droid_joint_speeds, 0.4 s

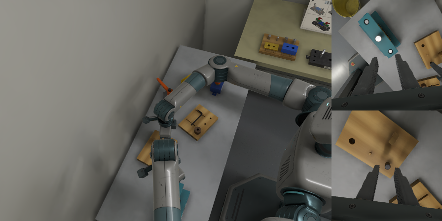R joints 84 14 -82 86 -96 96 -127, 639 -8 90, 0 0 -100, 31 -95 0, 34. L joints 116 47 -88 110 -66 102 -53, 519 243 320, 0 0 -100, 87 -50 0, 40. Torso joints 692. Camera 345 535 1370, 24 -46 -86, -93 -37 -6

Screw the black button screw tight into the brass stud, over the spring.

[-0.02, 0.00, -0.01, 0.00, -0.02, -0.02, 0.00, 0.73, 0.00, 0.00, 0.00, 0.00, 0.00, 0.00, 0.00, 0.69, 0.000]
